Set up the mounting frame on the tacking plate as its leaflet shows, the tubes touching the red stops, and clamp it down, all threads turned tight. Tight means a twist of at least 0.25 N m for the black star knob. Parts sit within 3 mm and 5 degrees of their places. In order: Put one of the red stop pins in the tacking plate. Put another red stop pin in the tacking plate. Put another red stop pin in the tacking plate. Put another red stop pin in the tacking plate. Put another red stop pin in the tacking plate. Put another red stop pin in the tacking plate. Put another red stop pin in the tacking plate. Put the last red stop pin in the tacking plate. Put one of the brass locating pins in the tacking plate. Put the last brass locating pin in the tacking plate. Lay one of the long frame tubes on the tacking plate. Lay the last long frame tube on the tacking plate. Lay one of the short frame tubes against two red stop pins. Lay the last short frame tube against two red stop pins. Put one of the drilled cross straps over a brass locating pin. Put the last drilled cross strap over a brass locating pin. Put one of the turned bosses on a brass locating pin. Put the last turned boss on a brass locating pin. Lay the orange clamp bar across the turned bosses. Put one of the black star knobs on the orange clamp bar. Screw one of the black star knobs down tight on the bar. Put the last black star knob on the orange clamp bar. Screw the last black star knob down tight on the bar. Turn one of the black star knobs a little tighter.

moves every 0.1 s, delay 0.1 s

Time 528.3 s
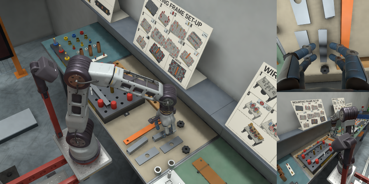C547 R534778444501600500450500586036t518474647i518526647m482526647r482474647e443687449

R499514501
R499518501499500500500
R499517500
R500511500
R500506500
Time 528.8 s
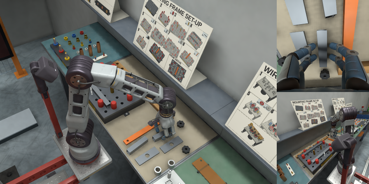C547 R534784445501600500450501586036t518474647i518526647m482526647r482474647e445687449

hold
R500500500
Rt500504500i500496500m500496500r500504500
Rt500506500i500494500m500495500r500506500
Rt500506500m500495500
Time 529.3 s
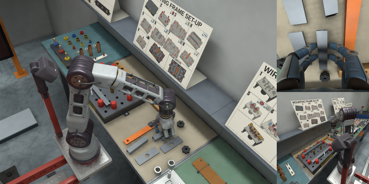C547 R534786445501600499450501586032t518476647i518524647m482524647r482476647e445687449

Rt500506500i500494500m500495500r500506500
Rt500506500i500494500m500495500r500506500
Rt500501500i500494500m500495500r500506500
Rt500507497i500491497m500491497r500509497
Rt500520491i500474487m500474488r500526488
Rt500531483i500460475m500461476r500540475
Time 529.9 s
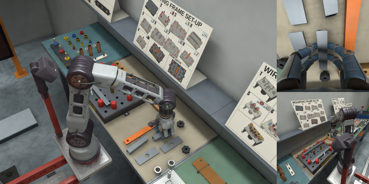C547 R534786445501600499450501587021t518481647i518518647m482518647r482482647e445687449

Rt500533481i500457471m500457472r500543471
Rt500532482m500458473r500542473
hold
hold
R500488500
R500474500
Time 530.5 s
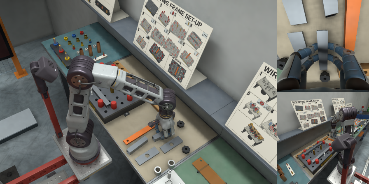C547 R534786445501600499450501586018t518483646i518517646m482517646r482483646e445687449

R500459500
R498451503
R489452512
R479460523
R470475533501499500500
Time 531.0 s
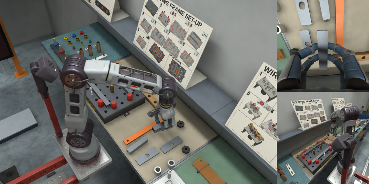C547 R532766447501600499450501587018t518483646i518517646m482517646r482483646e438686450

R464488539
R461495542501499499500
R461496542501499499500
R461497542
R461498542502499500500
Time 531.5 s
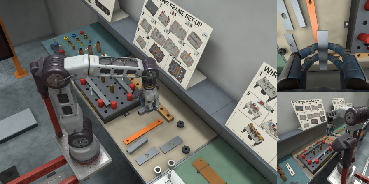C547 R513758467503600500449501586018t518483646i518517646m482517646r482483646e418686448

R461497542
R461497543501499500500
R461498543501499500500
R461497543502499499500
R462497542
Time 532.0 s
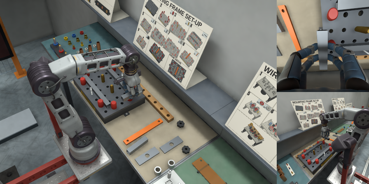C547 R492757489504600501447501585018t518483646i518517646m482517646r482483646e408688439

R462497542501498500500
R462498543501498500500
R461497544502499500500
R461497544502499500500
R461497543
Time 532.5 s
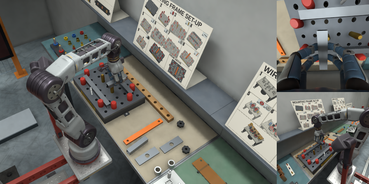C547 R471755511506600503446501584018t518483646i518517646m482517646r482483646e414688431

R461497543502499500500
R462498543
R463499543501499500500
R465501540501499500500
R472506531
